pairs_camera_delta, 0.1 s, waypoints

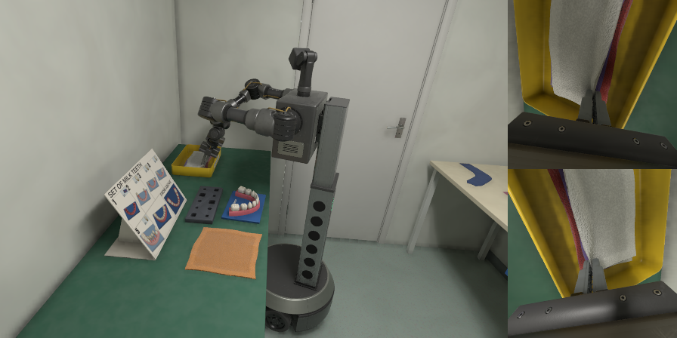R -283 -115 1926, -43 81 41, -90 -41 -13, 4. L -295 -35 1757, -43 80 41, 90 42 12, 4. Base. Camera 1588, 6 -90 -43

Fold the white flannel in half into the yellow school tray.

R: position x=-1 y=+0 z=+0 rotation rx=+0.1 ry=-0.1 rz=-0.1 grip=+24 | L: position x=-1 y=+0 z=+0 rotation rx=+0.0 ry=-0.1 rz=+0.0 grip=+24 | base forward=+0 left=+0 turn_left=+0.1
